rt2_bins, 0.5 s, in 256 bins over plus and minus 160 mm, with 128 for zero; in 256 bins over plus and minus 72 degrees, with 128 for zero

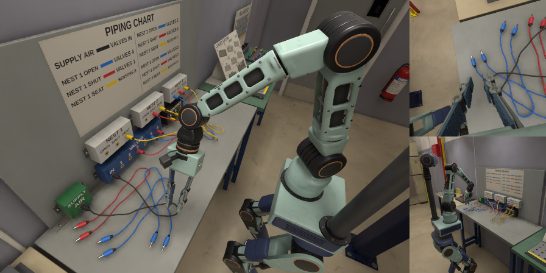R 387 291 116, -2 41 -91, 100 4 0, 25. Base. Camera 204 568 696, 27 -69 -67, -90 -43 8

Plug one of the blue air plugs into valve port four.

0 121 172 101 128 127 139 209 128 128 128
